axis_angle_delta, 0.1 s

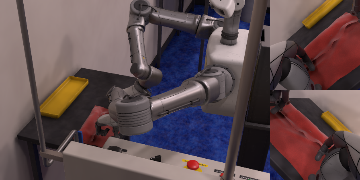R 469 74 25, 5 1 -100, 99 16 5, 19, tips 16 26 122, 17 75 124, 7 47 80, -11 43 71. L 490 252 23, 5 -1 -100, -98 18 -5, 19, tips 16 -26 123, 17 -76 124, 7 -47 80, -11 -43 71. Base. Camera 49 1444 1067, 22 -81 -54, -96 -26 1

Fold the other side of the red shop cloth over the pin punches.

right position: 0.1 0.0 -1.3; thumb: 0.0 0.0 0.0; index: 0.0 0.0 0.0; middle: -0.1 0.1 0.0; ring: 0.0 0.0 0.0
left position: 0.0 0.0 -1.3; rotation: -0.11 -0.98 -0.16 0.1; thumb: 0.0 0.0 0.0; index: 0.0 0.0 0.0; middle: 0.0 0.0 0.0; ring: 0.0 0.0 0.0
